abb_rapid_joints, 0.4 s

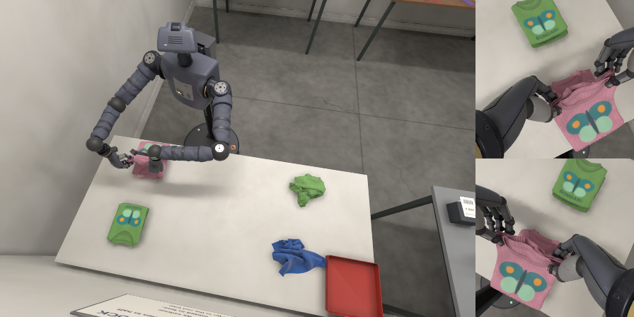R joints 67 18 -50 64 73 -100 24, 577 -93 151, -64 10 -76, 73 37 -57, 5, tips 16 38 124, 21 58 125, 4 59 125, -13 54 122, -27 56 109. L joints 82 32 -84 96 82 -74 93, 528 31 149, -40 -52 -76, -79 -24 57, 5, tips 15 -37 125, 21 -57 126, 4 -58 125, -13 -50 122, -28 -52 109. Torso joints 664. Base. Camera 731 691 1298, -37 -20 -91, -49 87 1
T_ROB_R: MoveAbsJ [67.4,18.4,-50.1,64.4,72.7,-100.3,23.7], vmax, fine, tool0;
T_ROB_R: g_MoveTo 5.5;
T_ROB_R: Set_thumb [15.8,38.1,123.8];
T_ROB_R: Set_index [21.2,58.4,124.6];
T_ROB_R: Set_middle [4.4,58.9,125.2];
T_ROB_R: Set_ring [-12.6,54.2,121.9];
T_ROB_R: Set_little [-27.4,55.9,108.9];
T_ROB_L: MoveAbsJ [81.7,32.5,-84.3,95.5,82.4,-73.7,92.6], vmax, fine, tool0;
T_ROB_L: g_MoveTo 5.0;
T_ROB_L: Set_thumb [14.6,-37.0,125.0];
T_ROB_L: Set_index [20.6,-56.5,125.7];
T_ROB_L: Set_middle [4.2,-57.6,125.4];
T_ROB_L: Set_ring [-12.5,-50.2,121.6];
T_ROB_L: Set_little [-28.0,-52.2,109.1];
Set_torso [664.3];
Set_base [0.0,0.0,0.0];

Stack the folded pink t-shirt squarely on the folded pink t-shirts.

T_ROB_R: MoveAbsJ [68.0,13.6,-52.0,52.6,71.2,-98.2,18.3], vmax, fine, tool0;
T_ROB_R: g_MoveTo 0.0;
T_ROB_R: Set_thumb [15.8,42.3,122.5];
T_ROB_R: Set_index [21.1,55.6,123.8];
T_ROB_R: Set_middle [4.4,58.0,124.9];
T_ROB_R: Set_ring [-12.6,54.1,121.9];
T_ROB_R: Set_little [-27.3,55.9,108.9];
T_ROB_L: MoveAbsJ [78.9,31.2,-85.6,88.7,84.5,-71.1,86.9], vmax, fine, tool0;
T_ROB_L: g_MoveTo 0.0;
T_ROB_L: Set_thumb [15.4,-40.9,123.7];
T_ROB_L: Set_index [20.4,-54.3,125.0];
T_ROB_L: Set_middle [4.2,-56.9,125.6];
T_ROB_L: Set_ring [-12.5,-50.1,121.6];
T_ROB_L: Set_little [-27.9,-52.1,109.1];
